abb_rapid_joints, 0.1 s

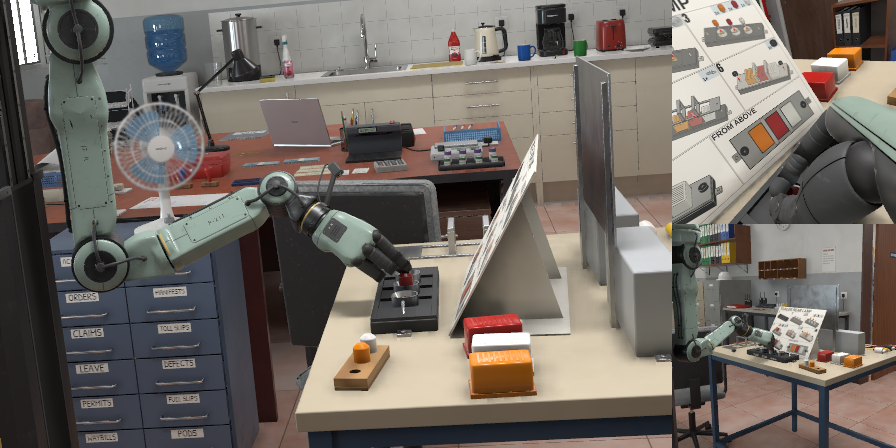R joints -15 -8 118 -36 -65 104, 601 34 71, 70 27 -67, 35 -94 -1, 0, tips 16 46 147, 24 59 146, 8 53 79, -13 50 70. Torso joints 673. Base. Camera 656 -1916 557, -8 98 -20, 99 7 -9
MoveAbsJ [-15.1,-7.6,117.7,-36.4,-64.8,103.6], vmax, fine, tool0;
g_MoveTo 0.0;
Set_thumb [16.0,45.7,147.3];
Set_index [23.7,58.8,146.2];
Set_middle [8.3,53.3,78.9];
Set_ring [-13.5,50.2,70.4];
Set_torso [672.9];
Set_base [0.0,0.0,0.0];

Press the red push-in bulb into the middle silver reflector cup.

MoveAbsJ [-14.9,-7.7,117.9,-36.3,-65.1,103.3], vmax, fine, tool0;
g_MoveTo 17.1;
Set_thumb [19.8,28.9,148.8];
Set_index [19.6,83.6,150.2];
Set_middle [8.3,52.8,86.7];
Set_ring [-13.5,49.2,77.5];
